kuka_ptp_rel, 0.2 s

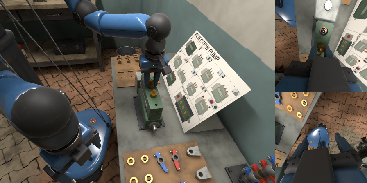R joints 30 -8 121 0 -113 0, 333 -360 182, 0 0 -100, -50 -87 0, 94. L joints -32 26 78 0 -103 134, 514 -50 183, 0 0 -100, 98 22 0, 27. Torso joints 795. Base. Camera 476 -474 590, -2 67 -74, 100 7 3

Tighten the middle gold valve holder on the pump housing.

L: PTP_REL {A1 -0.01, A2 -0.03, A3 0.06, A4 -0.01, A5 -0.02, A6 0.01}
L: GRIP(18.6)
